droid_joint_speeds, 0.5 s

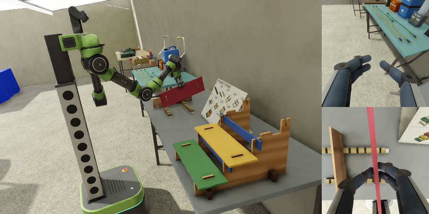R joints -13 42 84 34 -100 116, 696 -28 213, 21 -4 -98, -6 -100 3, 2, tips 0 -9 145, 12 10 147, -12 10 146. L joints 82 6 137 59 -99 79, 282 648 271, 44 69 -57, 85 -53 0, 19, tips 0 18 146, 12 -18 146, -12 -17 147. Torso joints 518. Base. Camera -17 -1588 692, 30 89 -35, 93 -36 -12

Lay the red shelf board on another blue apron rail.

[0.28, -0.22, 0.52, -0.16, -0.10, -0.67, 1.00, 0.000, 0.000, 0.000, 0.000, 0.000, 0.000, 0.000, 0.000, 0.000, 0.00, 0.00, 0.00, 0.00, 0.00, 0.00, 0.85, 0.000, 0.000, 0.000, 0.000, 0.000, 0.000, 0.000, 0.000, 0.000, 0.000, 0.000, 0.000, 0.000]
